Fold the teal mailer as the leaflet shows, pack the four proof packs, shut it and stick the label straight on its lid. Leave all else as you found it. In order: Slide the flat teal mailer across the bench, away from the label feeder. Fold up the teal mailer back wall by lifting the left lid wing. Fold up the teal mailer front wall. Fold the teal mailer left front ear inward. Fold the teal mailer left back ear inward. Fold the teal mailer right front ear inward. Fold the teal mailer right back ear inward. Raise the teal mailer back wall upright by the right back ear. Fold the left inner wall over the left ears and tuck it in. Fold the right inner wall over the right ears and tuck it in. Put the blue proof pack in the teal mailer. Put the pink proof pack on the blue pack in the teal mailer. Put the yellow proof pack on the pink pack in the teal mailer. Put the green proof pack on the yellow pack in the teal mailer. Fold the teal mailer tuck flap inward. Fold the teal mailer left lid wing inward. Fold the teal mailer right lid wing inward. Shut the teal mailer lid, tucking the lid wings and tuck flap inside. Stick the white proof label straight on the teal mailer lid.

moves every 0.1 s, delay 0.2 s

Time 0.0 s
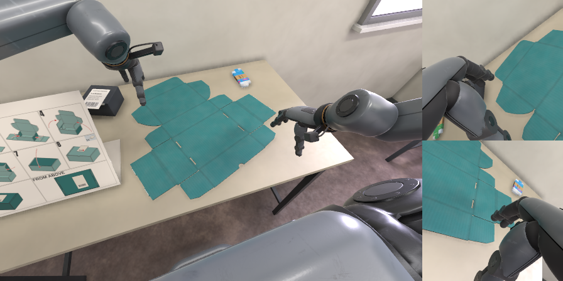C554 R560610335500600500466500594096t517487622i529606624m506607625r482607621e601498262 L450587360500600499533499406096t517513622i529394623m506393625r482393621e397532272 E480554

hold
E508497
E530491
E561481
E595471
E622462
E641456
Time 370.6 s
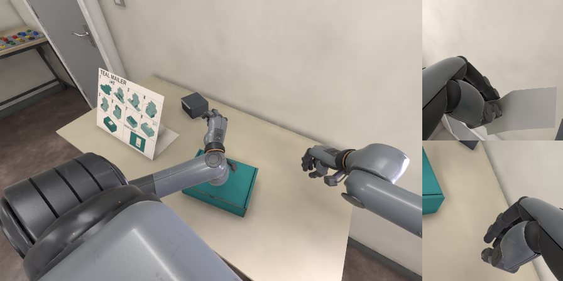C549 R582628330504600503477498597008t517534623i525559625m506559625r486560621e619557224 L503617374462534586461579452000t516461623i524448625m506446624r487453621e425612289 E542549

R473503511497481500500 L521502456501498511500e514510491
R473503510496481500500 L521504456501498511500e516511489
R473503510496481500500 L520508457500498510500e516511488
R473503511497481500500 L517514458500498510500
R475502510497483500500 L513518463500499509500
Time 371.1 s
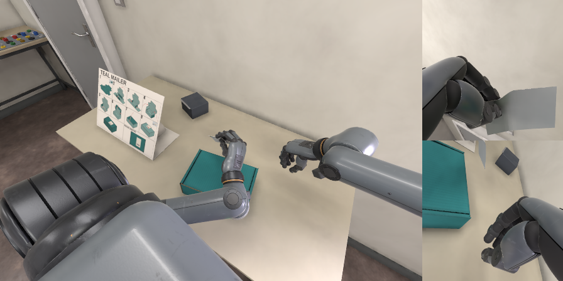C549 R567630336504600498445504584008t517534623i525559625m506559625r486560621e613553238 L514618350454524585448570452000t516461623i524448625m506446624r487453621e432617284 E542549

R480502507498487500500 L508519473501500506500
R487501504499491500500 L504516484500500503500t501496499i500502499r500501500
R494501502 Lt501497499
L501502499
hold
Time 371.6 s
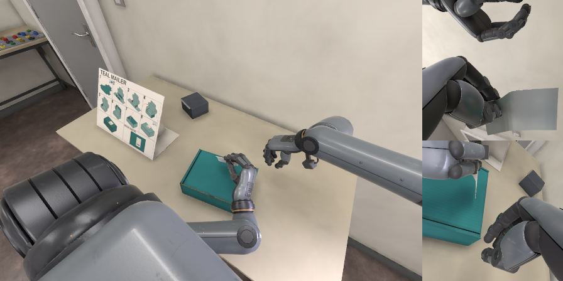C549 R556631340505600495426507567008t517534623i525559625m506559625r486560621e606555248 L519626335451519585441564451000t516461623i524448625m506446624r487453621e437621278 E542549

L500500500
L500502500
L500506501
L500509501
L500511501
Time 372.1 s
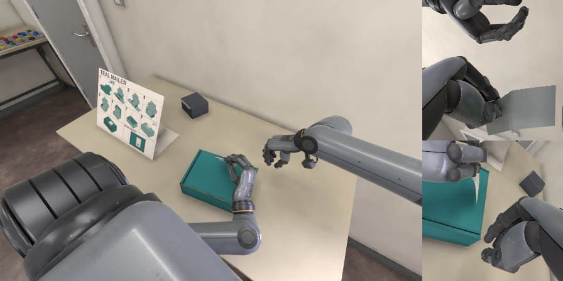C549 R556631340505600495426507567008t517534623i525559625m506559625r486560621e605556249 L519627335451519585441564451000t516461623i524448625m506446624r487453621e437621277 E542549

L501511501
L501511501
L500510500
L499509497e501500502
L498509495
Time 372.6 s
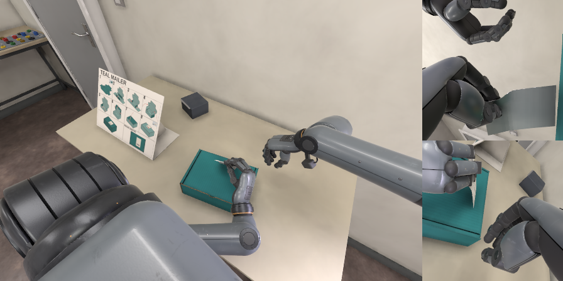C549 R556631340505600495427507567008t517534623i525559625m506559625r486560621e605556249 L519633336450519585441564451000t516461623i524448625m506446624r487453621e439621277 E542549

L498509495
L498509495
L498508495
L497508495
L497508495
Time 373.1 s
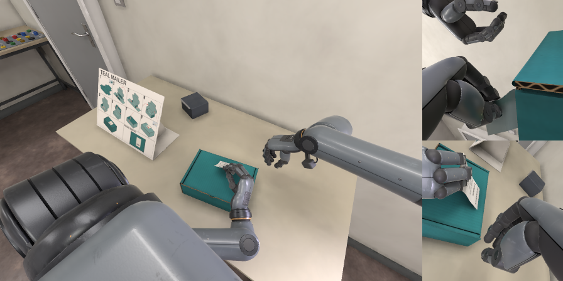C549 R556631340505600495427507567008t517534623i525559625m506559625r486560621e605556249 L519638333451519585441564451000t516461623i524448625m506446624r487453621e439621277 E542549

L498508495
L498507495
L498507495
L498508495
L498506496
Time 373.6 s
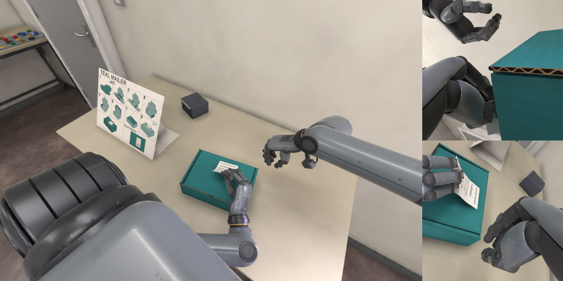C549 R556631340505600495427507567008t517534623i525559625m506559625r486560621e605556249 L517642331451519585441564451000t516461623i524448625m506446624r487453621e439621275 E542549

L499503498
hold
hold
L501498499500501500500
L501497497500502500500
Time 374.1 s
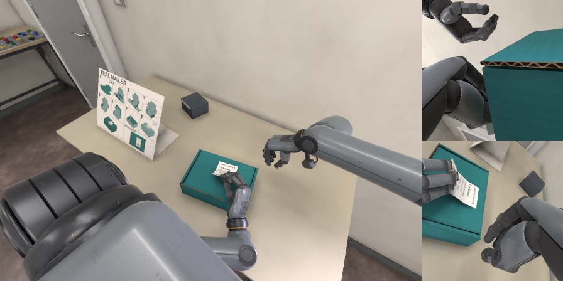C549 R556631340505600495427507567008t517534623i525559625m506559625r486560621e605556249 L517644330451519585441564451000t516461623i524448625m506446624r487453621e439621274 E542549

L500499497500502500500
L500502497500502500500
hold
hold
hold
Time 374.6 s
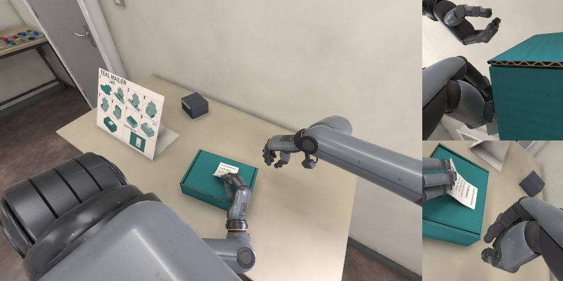C549 R556631340505600495427507567008t517534623i525559625m506559625r486560621e605556249 L517644328453519586439564453000t516461623i524448625m506446624r487453621e438621274 E542549

R493501501
R484503502
R474504504e489499513
R467505506e485499516
R464506507e483502516
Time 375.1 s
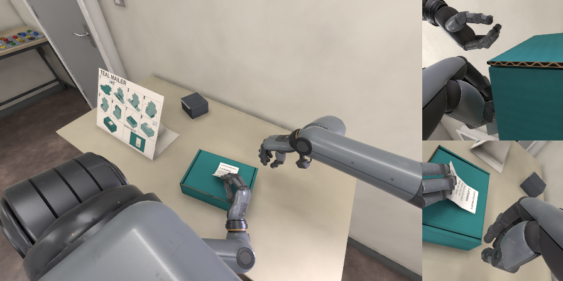C549 R552632341505600495427507568008t517534623i525559625m506559625r486560621e604556250 L517644328453519586439564453000t516461623i524448625m506446624r487453621e437621275 E542549

R464506507e481503517
R465506506
R465506506
R467510505
R470513504
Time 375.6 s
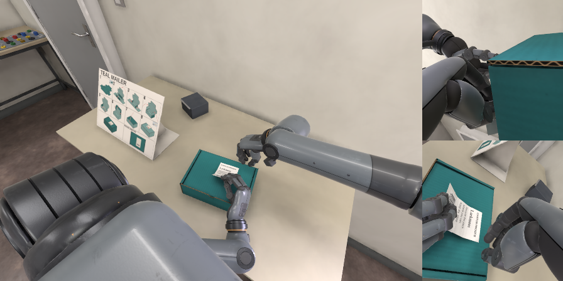C549 R533635344505600495426507567008t517534623i525559625m506559625r486560621e595557259 L517644328453519586439564453000t516461623i524448625m506446624r487453621e437621274 E542549

R479516501
R489516498
R497514498
R500511499
R500510500
